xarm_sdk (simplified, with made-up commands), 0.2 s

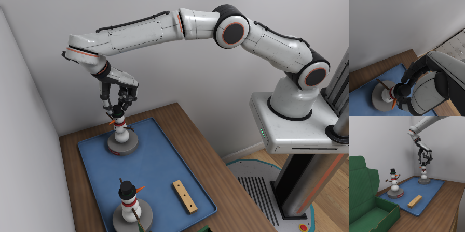R 740 32 216, 10 14 -98, -60 -78 -17, 38, tips 21 37 177, 34 96 178, 9 96 178, -14 58 92, -31 56 83. Base. Camera 544 743 814, -2 -74 -67, -100 2 1
arm.set_servo_cartesian([740.4, 31.8, 216.5, -170.1, 0.5, -37.6])
arm.set_gripper_position(237)
arm.move_thumb(20.7, 36.6, 177.0)
arm.move_index(33.9, 95.7, 178.2)
arm.move_middle(8.6, 96.2, 178.1)
arm.move_ring(-13.9, 57.8, 92.5)
arm.move_little(-30.9, 56.3, 83.4)
base.move(0.0, 0.0, 0.0)

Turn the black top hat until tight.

arm.set_servo_cartesian([740.1, 32.3, 218.2, -170.0, 0.4, -13.0])
arm.move_thumb(20.9, 36.0, 177.0)
arm.move_index(33.8, 96.2, 178.2)
arm.move_middle(8.6, 96.3, 178.1)
arm.move_ring(-13.9, 56.7, 94.0)
arm.move_little(-29.8, 55.2, 84.4)
base.move(-0.1, 0.1, 0.0)
